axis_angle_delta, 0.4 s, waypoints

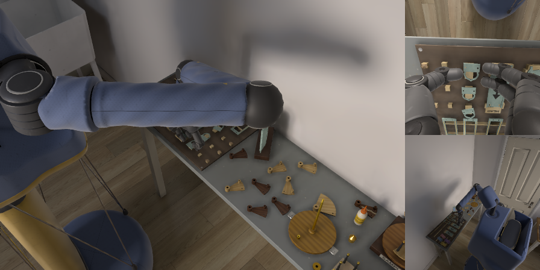R 542 -164 833, 1 -1 -100, -7 100 -1, 35, tips 0 -30 159, 15 28 160, -15 28 160. Base. Camera 58 -1063 2033, 34 56 -75, 82 -57 -5

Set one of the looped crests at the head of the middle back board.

position: 0.0 -0.1 -1.4; thumb: 0.0 0.0 0.0; index: 0.0 0.0 0.0; middle: 0.0 0.0 0.0
base: 0.0 0.0 0.0
